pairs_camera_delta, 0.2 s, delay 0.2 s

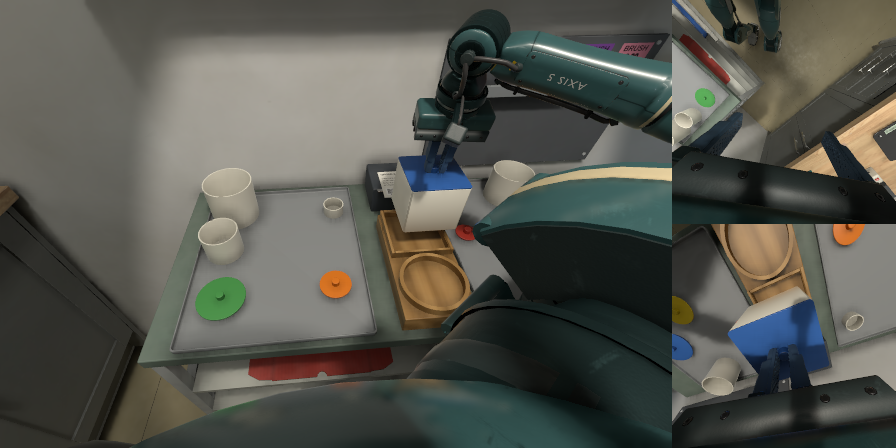R 183 -108 549, 2 57 82, -100 -4 5, 14. L -408 94 51, 0 71 71, -76 46 -46, 110. Base. Head -40 45. Camera 1375, 0 -71 -71

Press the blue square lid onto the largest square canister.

R: position x=-1 y=+8 z=+6 rotation rx=-0.1 ry=+0.0 rz=+0.0 grip=-14 | L: position x=+0 y=+0 z=+0 | base forward=+0 left=+0 turn_left=+0.0
